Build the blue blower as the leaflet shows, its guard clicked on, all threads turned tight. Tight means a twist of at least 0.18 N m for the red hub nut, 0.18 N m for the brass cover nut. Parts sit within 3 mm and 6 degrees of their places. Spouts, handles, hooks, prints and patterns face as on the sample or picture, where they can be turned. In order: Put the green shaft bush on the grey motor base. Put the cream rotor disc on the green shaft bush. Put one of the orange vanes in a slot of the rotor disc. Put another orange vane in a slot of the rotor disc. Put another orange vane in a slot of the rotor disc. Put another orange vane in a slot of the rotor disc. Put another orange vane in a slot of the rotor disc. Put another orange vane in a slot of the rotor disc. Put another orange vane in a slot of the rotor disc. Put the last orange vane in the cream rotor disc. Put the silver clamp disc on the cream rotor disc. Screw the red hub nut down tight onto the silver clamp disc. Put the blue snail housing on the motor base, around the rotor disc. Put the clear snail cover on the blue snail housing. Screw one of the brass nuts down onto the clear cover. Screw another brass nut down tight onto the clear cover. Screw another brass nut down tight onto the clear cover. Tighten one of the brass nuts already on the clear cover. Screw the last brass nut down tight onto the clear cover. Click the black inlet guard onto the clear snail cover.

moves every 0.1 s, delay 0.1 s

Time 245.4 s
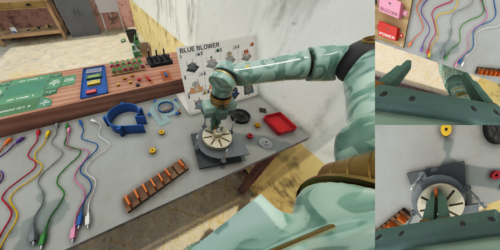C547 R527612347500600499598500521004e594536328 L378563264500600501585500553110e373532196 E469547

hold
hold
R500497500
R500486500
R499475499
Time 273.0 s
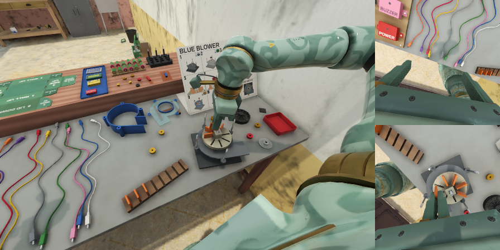C547 R526592332491600497498503600004e602530321 L378563264500600501585500553110e373533196 E469547

R527527517501487500500
R514525509
R505518502
R501508500501500500500
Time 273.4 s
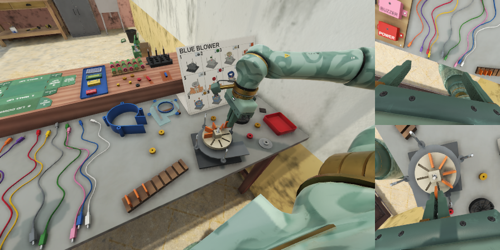C547 R538601340490599496478501597004e610537315 L378563264500600501585500553110e373533196 E469547

hold
hold
R499507499
R499513499
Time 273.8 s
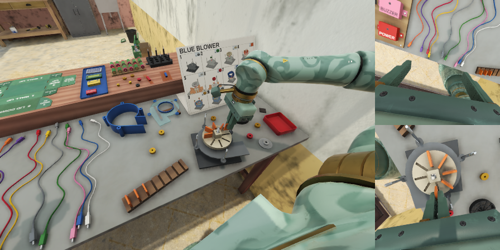C547 R538603340490599497478501597004e610538315 L378563264500600501585500553110e373533196 E469547

R499513500
R499510500e499505500
R500507499e500506500
R500504499
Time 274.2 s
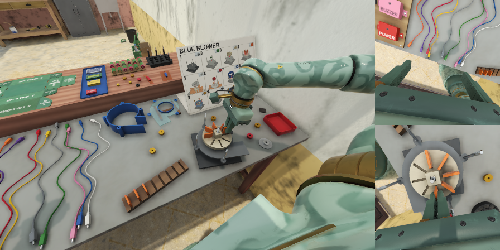C547 R538608340490599497478501597004e609539316 L378563264500600501585500553110e373533196 E469547

R501502500
R502501500
R501502500500500497500
R500503500501500494500
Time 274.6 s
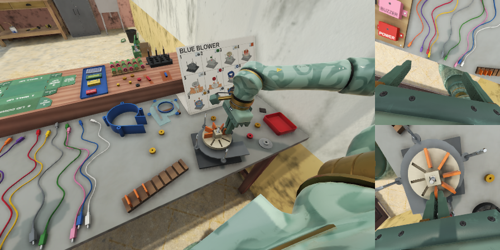C547 R538610340490599497478501597004e609540316 L378563264500600501585500553110e373532196 E469547

R499504500502500493500
R498504499502500494500
R499503499
R500501499500500499500
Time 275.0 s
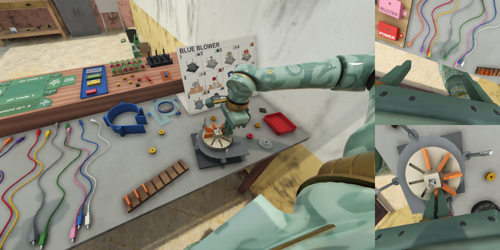C547 R538612340499600499478500597004e605538320 L378563264500600501585500553110e373532196 E469547

hold
hold
hold
hold
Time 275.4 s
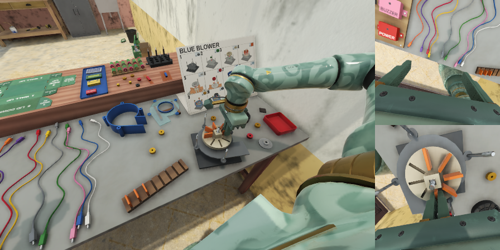C547 R537612340500600499478501597004e605538320 L378563264500600501585500553110e373532196 E469547

R500500500500500500512
hold
hold
hold
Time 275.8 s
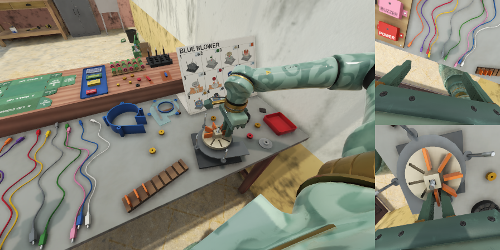C547 R537612340500600499478501597016e604538320 L378563264500600501585500553110e373532196 E469547

R501493499
R501480499
R495469496500502500500
R485464490500507500500
